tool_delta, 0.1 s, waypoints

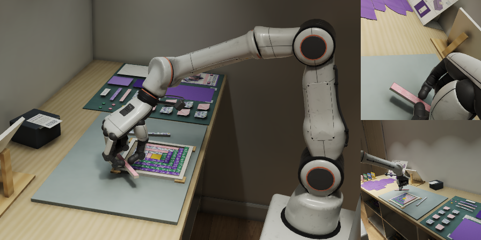R -117 726 1198, 1 100 -2, -86 0 -51, 1, tips 24 49 155, 26 79 156, 9 64 89, -14 60 80, -31 59 73. Base. Camera 782, 2 43 90, 100 -6 0

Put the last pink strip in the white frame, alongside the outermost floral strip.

R437465504500498547499t501507497i501496497m500500500r500500500l501499501 B500501500
